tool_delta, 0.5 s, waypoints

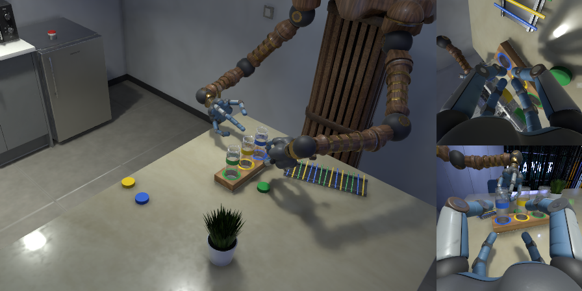R 135 994 1567, 53 0 -85, -60 70 -38, 97, tips 0 -58 179, 59 0 179, 0 58 179, -59 -1 179. L 283 1008 1347, -22 68 69, 60 66 -45, 20, tips 0 20 179, 20 0 179, 0 -20 179, -20 0 179. Base. Camera 1123, 3 58 81, 100 -6 0

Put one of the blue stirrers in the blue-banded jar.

R500500500500500500501t500499499i500501499m500501500r500500500 L527515513479500554501t500500500i500500500m499499500r500500500 B500499500
